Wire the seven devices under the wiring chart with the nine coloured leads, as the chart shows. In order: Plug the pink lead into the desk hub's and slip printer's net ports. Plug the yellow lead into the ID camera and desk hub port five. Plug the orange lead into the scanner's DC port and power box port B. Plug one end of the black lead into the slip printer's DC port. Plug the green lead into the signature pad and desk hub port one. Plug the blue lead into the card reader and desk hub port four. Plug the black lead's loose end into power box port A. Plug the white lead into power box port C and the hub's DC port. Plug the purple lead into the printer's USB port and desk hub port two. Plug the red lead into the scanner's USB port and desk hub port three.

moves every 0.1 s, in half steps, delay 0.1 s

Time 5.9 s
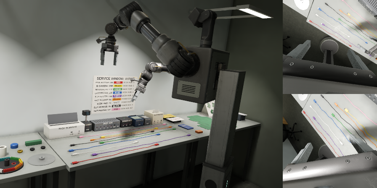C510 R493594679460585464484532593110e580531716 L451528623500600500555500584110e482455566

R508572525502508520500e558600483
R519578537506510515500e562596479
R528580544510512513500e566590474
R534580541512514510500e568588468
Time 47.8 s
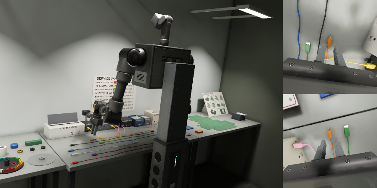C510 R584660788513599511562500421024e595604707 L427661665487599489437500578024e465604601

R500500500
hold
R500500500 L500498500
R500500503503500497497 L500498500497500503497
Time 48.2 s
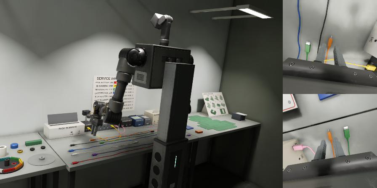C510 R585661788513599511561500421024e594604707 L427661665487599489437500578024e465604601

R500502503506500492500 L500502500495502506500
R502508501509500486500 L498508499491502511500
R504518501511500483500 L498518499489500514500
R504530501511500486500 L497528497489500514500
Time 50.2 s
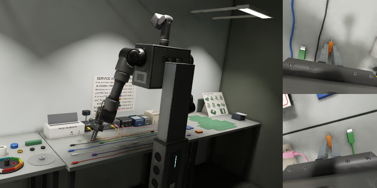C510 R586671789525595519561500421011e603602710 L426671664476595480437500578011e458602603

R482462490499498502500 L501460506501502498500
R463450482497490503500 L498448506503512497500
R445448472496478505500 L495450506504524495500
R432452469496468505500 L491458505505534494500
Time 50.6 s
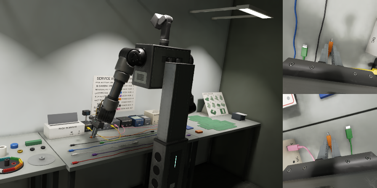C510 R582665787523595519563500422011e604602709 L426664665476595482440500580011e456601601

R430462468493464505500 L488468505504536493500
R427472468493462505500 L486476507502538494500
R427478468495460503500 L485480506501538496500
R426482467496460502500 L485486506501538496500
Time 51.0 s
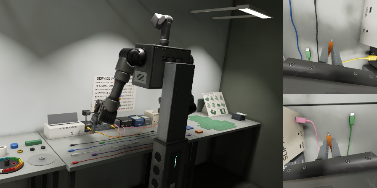C510 R568656781516597520580500440011e603603706 L424657666477597490461500592011e459602598

R427484468496460502500 L485488506501538496500
R427486468495460503500 L483490504501538498500
R427490468496460502500 L483492504501540498500
R425492469499460502500 L483494504500540497500
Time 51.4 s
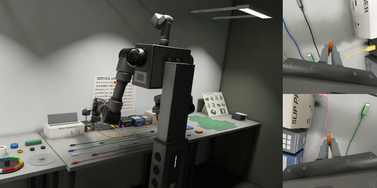C510 R553653775509597521593499464011e600603705 L421654667478598497487500599011e464603599

R426494470499460502500 L482494506498538499500
R425494469499458502500 L482496506500538500500
R425496469499458502500 L482498506500538500500
R425498469500460500500 L483500504502538501500
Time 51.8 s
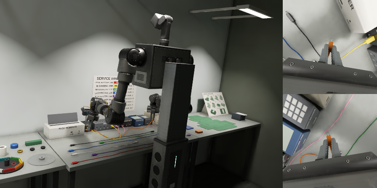C510 R538651768502598521600500492011e595604705 L417653669480598503515500599011e470604602

R423500470500460500500 L482500506500538503500
R423502470503460500500 L481504505500538503500
R423504470503460503500 L479504506500540503500
R423508470503460503500 L481506507502540504500
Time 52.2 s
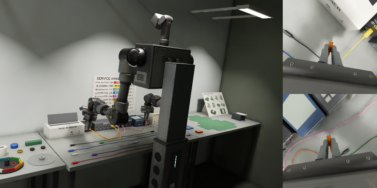C510 R523651762496598522598499521011e590604707 L413654670480598509541500591011e475605606

R422510472505460504500 L480506509503538505500
R419514472505460504500 L478510508503538505500
R418518471506462505500 L477514509505538504500
R418528474506468505500 L475520511506534505500
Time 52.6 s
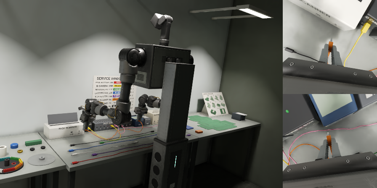C510 R507653756488597523588499547011e584604710 L409655671481597516564500576011e479606612

R424536482506476505500 L474526512506528505500e486498517
R444538492505488504500 L477530512503518505500
R463536498503496503500 L477532512503508505500
R484522500 L488522508
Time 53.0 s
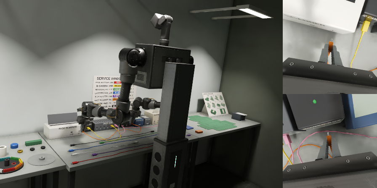C510 R492660753482595524579499562011e576603716 L404660674481596523578500562011e476605616

hold
R502500501
hold
hold
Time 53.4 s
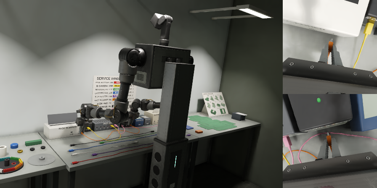C510 R490663753481595525579499562011e575602717 L403663675480595524579501562011e474605615

hold
R495500506 L495502506500500497500
R491500514 L490502512
R490500515 L489500514
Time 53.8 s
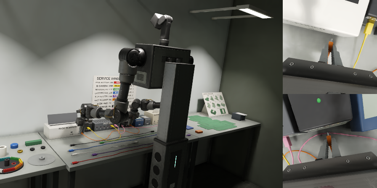C510 R490663753481595525579499562011e574602717 L402663675481595524579500562011e474605616

R491500511 L491500511
R491500508 L492500509
R491498508e491496511 L491498511
R490500512 L489498514
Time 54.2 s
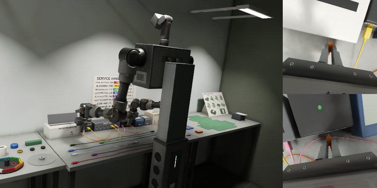C510 R488663755481595525579499562011e572602718 L401663677481595524579500562011e471605617

R486500517 L485500518
R483500520 L483500520
R482500522 L482500522
hold
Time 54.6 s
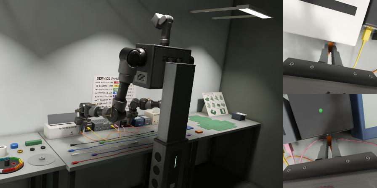C510 R487663757482595524579499562011e569601720 L400663679482596523579500561011e469604619

R487500515
hold
hold
R495500506 L495500506
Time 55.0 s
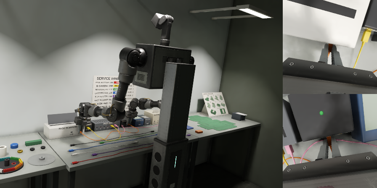C510 R486663757482595524579499562011e568601720 L399663679482596523579500562011e468604620

R500500500 L501500498
R501500498 L503500497
R501500498
hold
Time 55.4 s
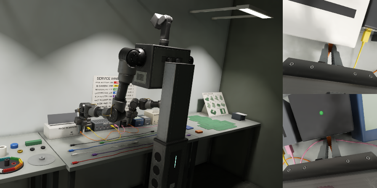C510 R486663757482595524579499562011e570601720 L399663679482595524579500562011e469604619

hold
hold
hold
R503500497
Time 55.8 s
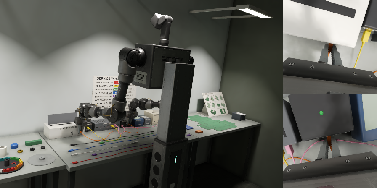C510 R486663757481595525579499562011e570601720 L399663679481595524579500562011e470604619

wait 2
R501500498500500500510 L501500498500500500510
R501500498500500500508 L500500500500500500508
hold
R500498500
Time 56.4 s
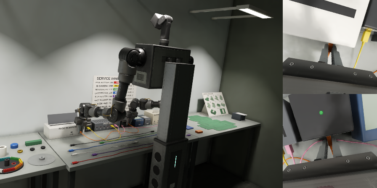C510 R487663757481595525579500562021e571601720 L399663679481595524579500562012e470604619

hold
hold
hold
R500500500
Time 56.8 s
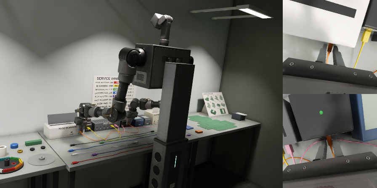C510 R487663757481595525579500562019e571601720 L399663679481595524579500562019e469604619

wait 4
R499500502
hold
hold
hold
R509482495 L502482491
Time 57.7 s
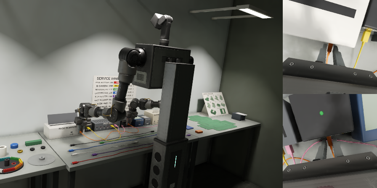C510 R486663757481595525579500562019e570601720 L399663679481595524579500562019e469604619

R519464490498502499500 L505464481500498500500
R534458484498512499500 L508456468500488500500
R545462480497524500505 L506462458498476499505
R552472481498532499500 L503472456498466499500
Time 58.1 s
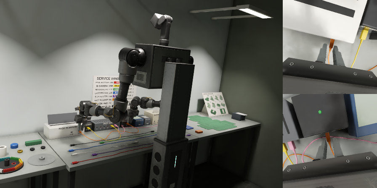C510 R490657756482595525581500559019e573602718 L400658676481595523577500564019e473605619

R552480484497538497500 L501480454497462497500
R550490484497540497500 L500488456497460497500
R548492486496540499500 L499492457498460496500
R547496487496540499500 L499496460498462496500
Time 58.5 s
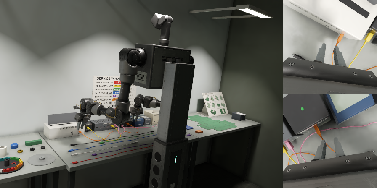C510 R500653752489596527593500538024e581603717 L400653667477596517558500581024e476605614

R549498488496540499500 L499498457498462496500
R549500488497540497500 L498500459497460497500
R549500488497540497500 L499500460500460497500
R546502489497540500500 L498502462500462497500
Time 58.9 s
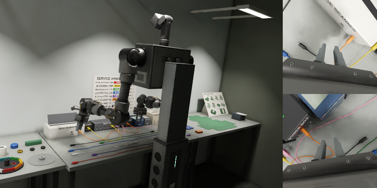C510 R510652750497597526599500510024e587602718 L400652659476597509534500594024e476605607

R546504489497538500500 L498504462500462497500
R546506489496538499500 L498504462498462496500
R545506490496540499500 L498506462498460496500
R545506490497540500500 L497506463500460497500
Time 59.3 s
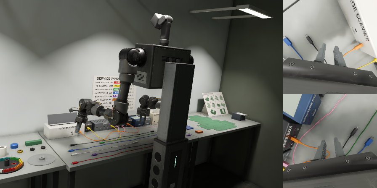C510 R519653747504597524599500483024e593602718 L400653651477597502508499600024e474605602

R543508489497540500500 L497508463500462497500
R543510489496540502500 L498510465501462496500
R542510490496540502500 L498510465501460496500
R542512493499540502500 L498512465501460496500
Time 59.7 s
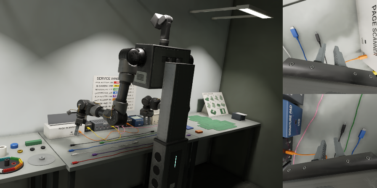C510 R528654745509598519590500456024e598602716 L399655643479598496480499598024e473604599

R540514492499538502500 L497512466500460497500
R539516491497538503500 L497514469500462497500
R533516491497538503500 L497516472501462498500
R526518493499532502500 L499520476501468498500
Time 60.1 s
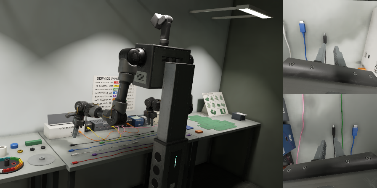C510 R535657744512598515577500436024e602602713 L399657638483598492456500590024e472604598

R521520497500524500500 L498520483501476498500
R511514499500514500500 L499512492
L500504497500496500500
hold
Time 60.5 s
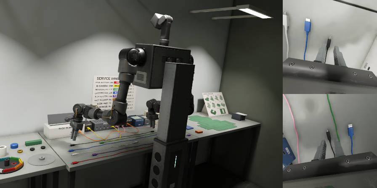C510 R540661742514598511561500421024e604602710 L399661633486599490439500579024e472604599

hold
R498500499500498500500 L498500496 B500500499
R496500499 L499500492500498500500 B500500495
R493500499500498500500 L500500490 B500500490
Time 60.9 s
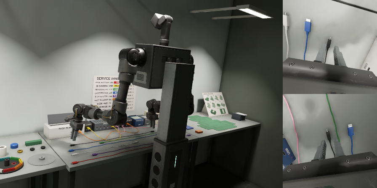C510 R541661742514598511561500421024e604602710 L398661633486598490439500579024e472604599

R492500501500498500500 L502500488500498500500 B500500486
R489500501500496500500 L501500486500498500500 B500500483
R484498500500494500500 L502500478500496500500 B500500481
R481498498 L502500474500494500500 B500500481
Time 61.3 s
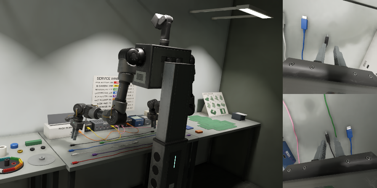C510 R543661743514598511559500419024e605602708 L398661637486599490441499581024e472604601

R478500499500494500500 L501500471500494500500 B500500483
R478500499500494500500 L499500470500494500500 B500500486
R478500499499494502500 L501500471500494500500 B500500490
R481500499499496502500 L501500474500494500500
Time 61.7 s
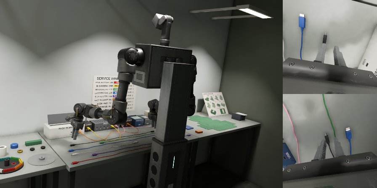C510 R544661743514598511559500419024e606603706 L398661638486599490441499581024e472604604

R484500499500496500500 L500500476500496500500
R487500498500496500500 L500500478500496500500
R490500501500496500500 L502500487
L502498494
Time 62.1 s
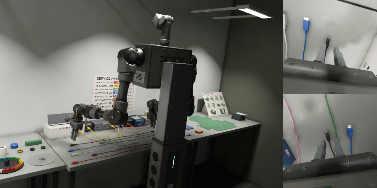C510 R541661742514598511561500420024e604603706 L398661634486599490439499579024e474604603

hold
L500500500
hold
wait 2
R499502502503500495497 L500500500497500505497
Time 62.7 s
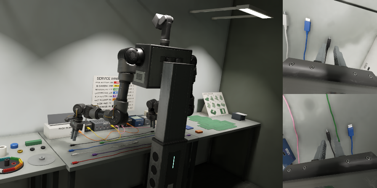C510 R541661743513598511561500421024e603603706 L399661633486599490439499579024e474604603

R501504503507500490500 L501504498492498509500
R501512506510500485500 L502514497488498514500
R503522507511500483500 L502524497487498515500
R503534507508500488500 L502534497491498510500
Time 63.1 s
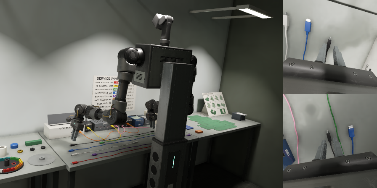C510 R541662743519597515561500421021e602602712 L399662633481597485438500579021e471603596

R502540504503498495500 L502538497
R502534501 L503534499
R502524501 L503524499
R500512500 L502512501
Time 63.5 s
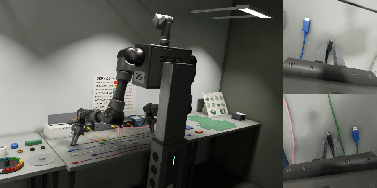C510 R541669744525595519562499421021e600602714 L399669632476595481437500578021e469602594

hold
R500500500
R500500500500500500479 L500500500499500502479
hold
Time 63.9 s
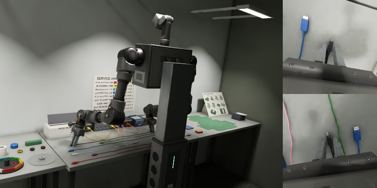C510 R541671744524595519562500421021e599602713 L399671633476595481438500578021e469602595

L500500500500500500500
hold
hold
hold
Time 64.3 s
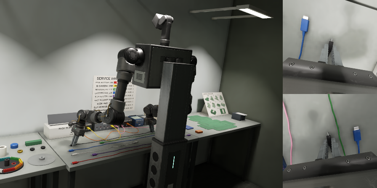C510 R541671744524595519562500421011e599602713 L399671633476595481437500578011e469602595

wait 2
R499482502 L506482506
R499462504 L513464516500502500500
R504448512498490503500 L531452536502508497500
R510450521497480505500 L545450555503518495500
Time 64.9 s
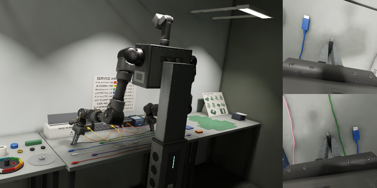C510 R541667745524595519562500421011e600601715 L400667634476595481438500578011e468602593

R515456527495470504500 L560454569503528495500
R515466532495466504500 L562462576503534495500
R516474533495464504500 L564472580503536492500
R515478534495464504500 L565476582503538492500
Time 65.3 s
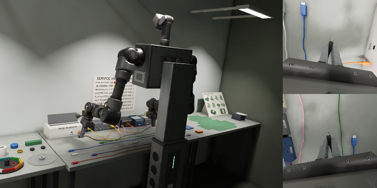C510 R543658749518596520575500434011e606601714 L411658647476596487452500588011e463600589

R517480536496464502500 L566480585502538494500
R519482537498464503500 L566482585502538494500
R519486537499464502500 L565486582502538494500
R520490535497464501500 L568488585502540494500
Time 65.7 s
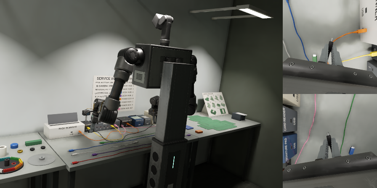C510 R547654757510597520589500455011e608602708 L424654663477597494476501597011e459600593

R519490537498464499500 L567490586502540497500
R520492538498464499500 L564492587501538498500
R519494539500462500500 L566494585501538498500
R519496539500462500500 L566496585499538497500
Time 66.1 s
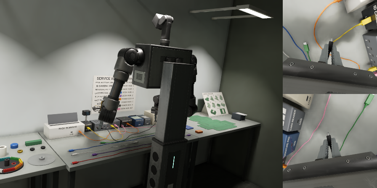C510 R551652764505598520598500479011e605603701 L437652680478598501504500600011e457602604

R520498538500464500500 L567496586501538498500
R519498539503464499500 L564498587502538501500
R519500539503464499500 L564500587502538501500
R520500542503464499500 L566502588502538501500
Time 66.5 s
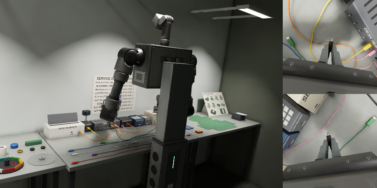C510 R555651772499598521600500505011e597605695 L450651698479598506530500595011e458603617

R520502542503464499500 L566502588502538501500
R518504541504464501500 L566504588502538504500
R520508542504464501500 L565508590502538504500
R520510542504464501500 L565512590505538503500
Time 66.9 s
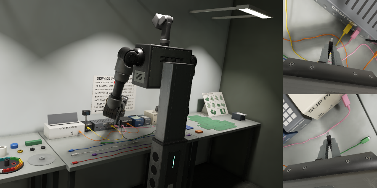C510 R559652780493597522595500530011e587606695 L464652716480597512554501584011e461603633

R520512545506464502500 L564516591505538503500
R517518546508464503500 L562520590507536504500
R515528546507470504500 L556526586507526504500
R514536548507478504500 L545532576505516503500
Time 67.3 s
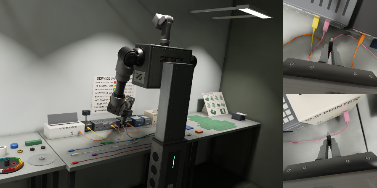C510 R562655789486596523584500554011e577605700 L477655734481596520574501567011e467599648

R508538539 L528534555504506501500
R502534526 L513532535
R499520512502500501500 L504520515503500499500
hold
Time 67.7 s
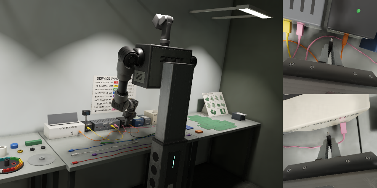C510 R564661797481595523579500562011e577603707 L483661746481595523579501562011e472595660

L498500499
hold
hold
Le489496505
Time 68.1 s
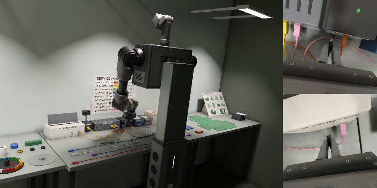C510 R564663798481595524579500562011e577603708 L483663747481595524579500561011e472595660

Le482494509
Le478492512
Le479492513
R496500502 L500500500497500498500
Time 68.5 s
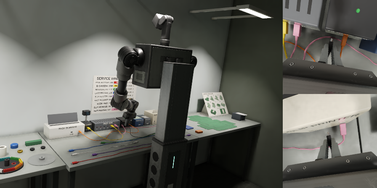C510 R564663798481595524579500562011e577603708 L483663747481595524579500562011e469594662

R492500509 L500502500492500494500
R492500512501500498500 L498502503490500491500
L497502505490500491500e509488523
L493502507488498492500
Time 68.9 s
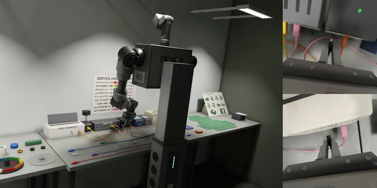C510 R563663799481595524579500562011e578603709 L483663747484597520579500562011e469592664

L492502509488498492500
R499500502 L492502509490500493500
R497500505 L494500508
R494498508 L493498510498500499500
